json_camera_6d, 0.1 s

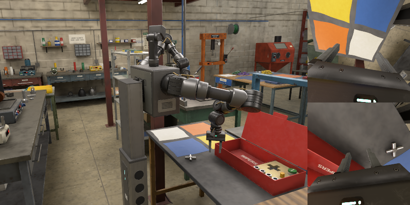R 379 297 1482, 2 97 25, -97 -4 25, 48. L 243 -26 1917, 3 97 24, -93 11 -35, 110. Base. Camera 773, -3 -97 -25
{"right": {"position": [0.379, 0.297, 1.482], "rotation": [-0.248, 0.247, -0.937, -0.969, -0.040, 0.245], "gripper": 0.048}, "left": {"position": [0.243, -0.026, 1.917], "rotation": [0.370, 0.217, -0.903, -0.929, 0.115, -0.353], "gripper": 0.110}, "base": [0.000, 0.000, 0.000]}

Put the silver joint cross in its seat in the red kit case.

{"right": {"position": [0.344, 0.299, 1.512], "rotation": [-0.205, 0.248, -0.947, -0.978, -0.030, 0.204], "gripper": 0.048}, "left": {"position": [0.243, -0.026, 1.917], "rotation": [0.370, 0.216, -0.904, -0.929, 0.115, -0.353], "gripper": 0.110}, "base": [0.000, 0.000, 0.000]}
